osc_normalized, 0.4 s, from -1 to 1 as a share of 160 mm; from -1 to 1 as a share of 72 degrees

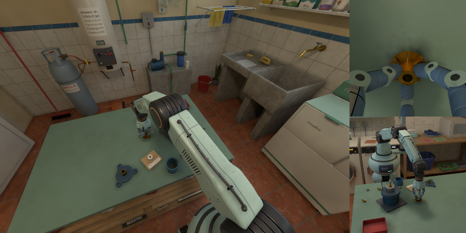R 622 177 856, -1 0 -100, 66 75 -1, 18, tips 0 -17 147, 15 9 146, -14 8 147. Base. Camera 45 182 1573, 66 -25 -71, -35 -94 0

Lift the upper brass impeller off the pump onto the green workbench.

[0.002, 0.003, -0.046, 0.000, 0.000, 0.000, 0.94, 0.000, -0.073, 0.034, 0.065, 0.051, 0.040, -0.070, 0.056, 0.046, 0.000, 0.000, 0.000]
